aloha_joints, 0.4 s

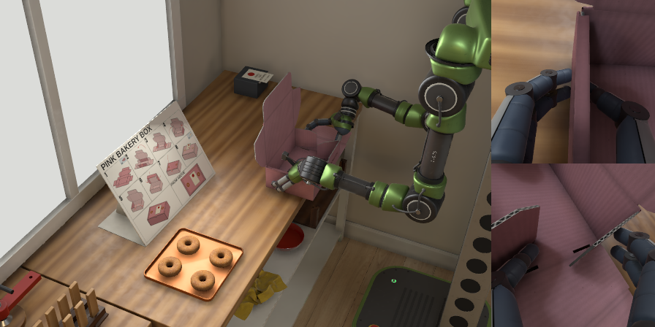R joints 13 1 91 47 -106 -10, 530 -140 46, 58 63 -52, 81 -41 42, 88, tips 0 -51 147, 12 55 147, -12 53 148. L joints -3 -7 100 47 -60 63, 566 128 30, 68 -2 -74, -3 -100 0, 3, tips 0 13 143, 12 -8 145, -12 -7 145. Torso joints 627. Base. Camera -69 1696 1414, 35 -71 -61, -90 -44 0
[-0.049, -0.119, 1.748, 0.823, -1.051, 1.099, 0.03, 0.000, 0.013, 0.143, 0.012, -0.008, 0.145, -0.012, -0.007, 0.145, 0.229, 0.018, 1.593, 0.824, -1.846, -0.179, 0.69, 0.000, -0.051, 0.147, 0.012, 0.055, 0.147, -0.012, 0.053, 0.148, 0.627, 0.000, 0.000, 0.000]

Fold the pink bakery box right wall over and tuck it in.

[-0.052, -0.128, 1.731, 0.843, -1.018, 1.054, 0.00, 0.000, -0.007, 0.132, 0.012, 0.010, 0.137, -0.012, 0.010, 0.137, 0.095, 0.069, 1.510, 0.846, -1.832, -0.282, 0.56, 0.000, -0.042, 0.146, 0.012, 0.045, 0.147, -0.012, 0.045, 0.148, 0.626, 0.000, 0.000, 0.000]
